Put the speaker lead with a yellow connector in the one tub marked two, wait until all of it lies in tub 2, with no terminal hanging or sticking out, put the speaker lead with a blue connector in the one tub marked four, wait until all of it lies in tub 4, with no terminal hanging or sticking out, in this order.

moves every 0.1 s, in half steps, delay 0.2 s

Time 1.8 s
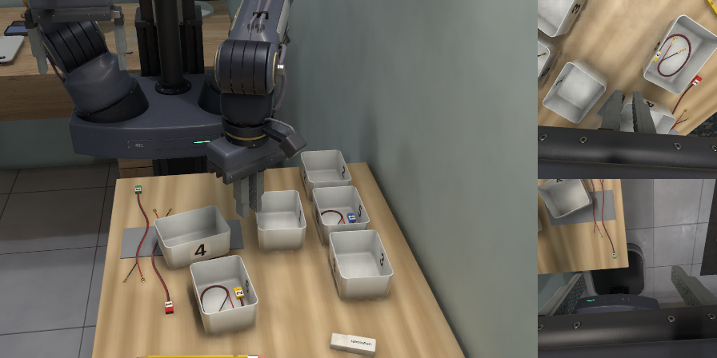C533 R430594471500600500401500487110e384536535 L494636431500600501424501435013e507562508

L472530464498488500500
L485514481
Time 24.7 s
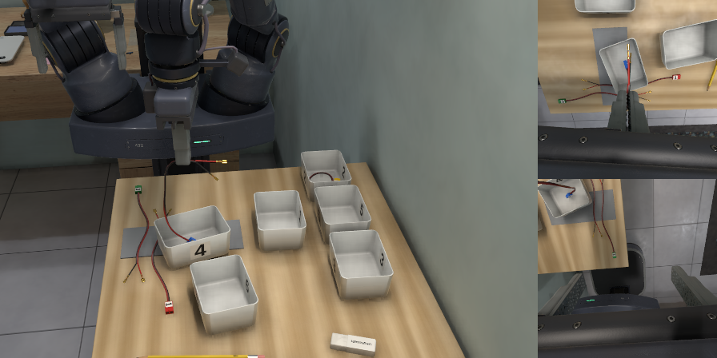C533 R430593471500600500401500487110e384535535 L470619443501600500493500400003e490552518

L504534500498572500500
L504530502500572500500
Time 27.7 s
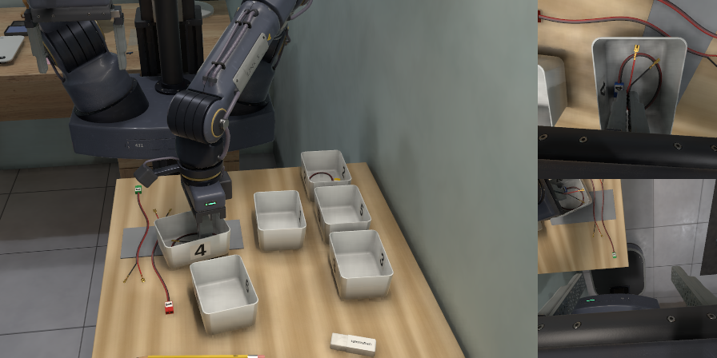C533 R430593471500600500401500487110e384535535 L477659444499600500468500595003e510566506

hold
hold
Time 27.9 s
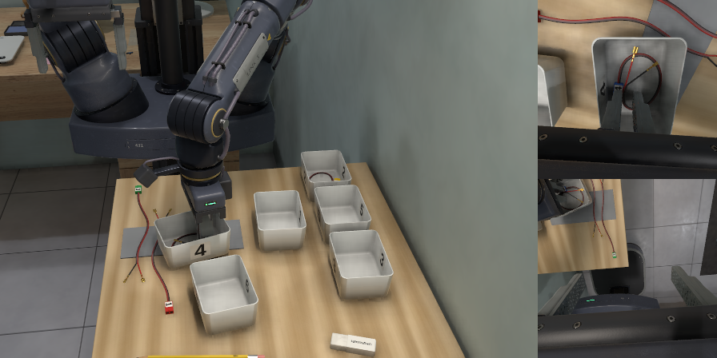C533 R430593471500600500401500487110e384535535 L477659444499600500468500595013e510566506

L500480502e506500502
L500454502500500498514
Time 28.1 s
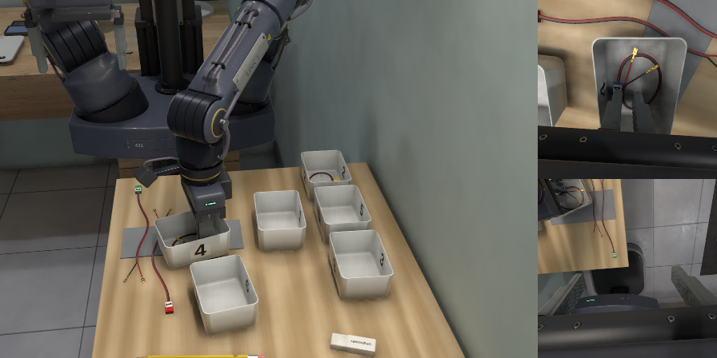C533 R430593471500600500401500487110e384535535 L477659444499600500468500595013e510566506

L502432502
L500416502500500500537
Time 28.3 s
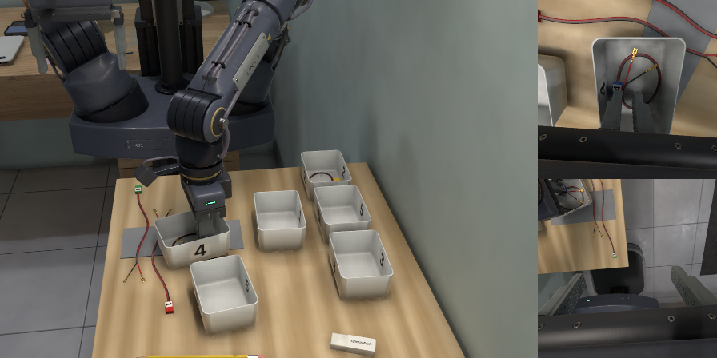C533 R430593471500600500401500487110e384536535 L476657444499600500468500595013e511566507

L500404500
L498404502500500500538
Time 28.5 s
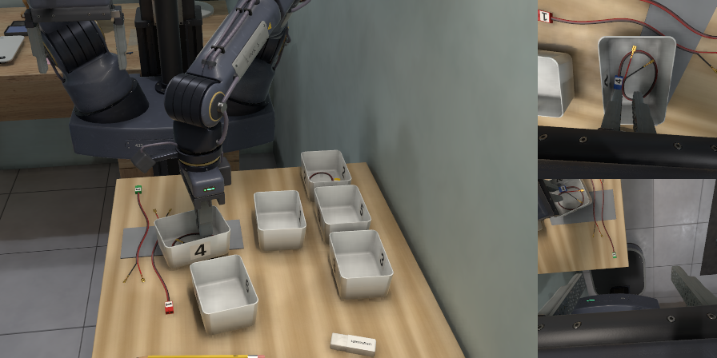C533 R430593471500600500401500487110e384536535 L477650444500600500468500595013e511563509

L500420502
L500440502
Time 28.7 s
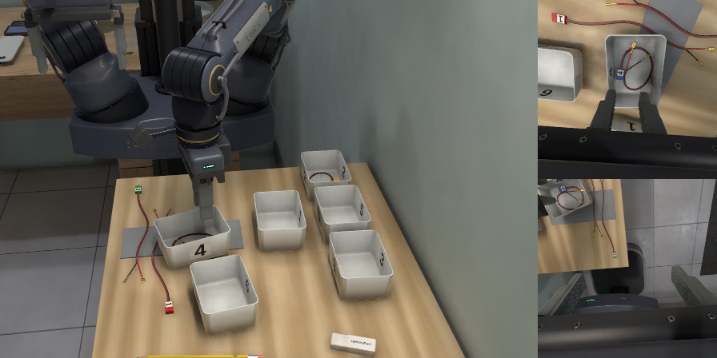C533 R430593471500600500401500487110e384536535 L477639444500600500468500595036e511560511

L500466502
hold
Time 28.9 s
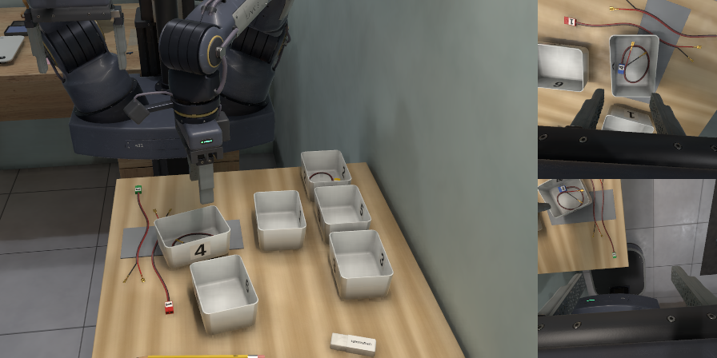C533 R430593471500600500401500487110e384536535 L477630444500600499468501595060e510557514

hold
L500500502
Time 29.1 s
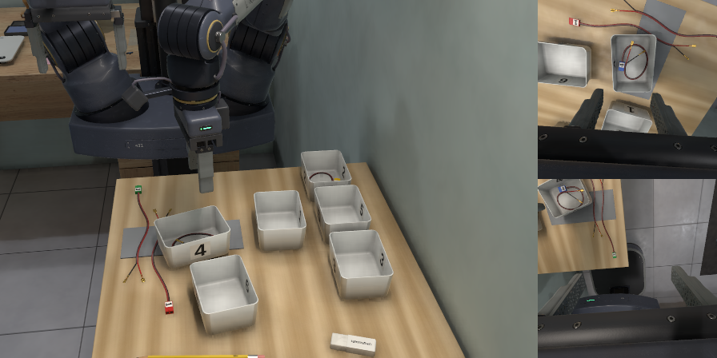C533 R430593471500600500401500487110e384536535 L477626444500600500468500595060e510556514

hold
hold
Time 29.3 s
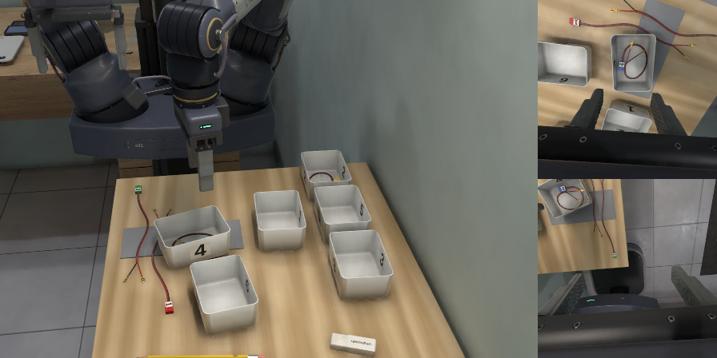C533 R430593471500600500401500487110e384536535 L477626444500600500468500595060e510556514

hold
hold
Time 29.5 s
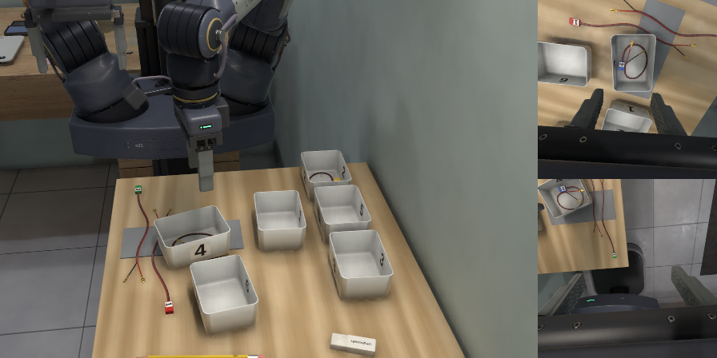C533 R430593471500600500401500487110e384536535 L477626444500600500468500595060e510556514

hold
hold
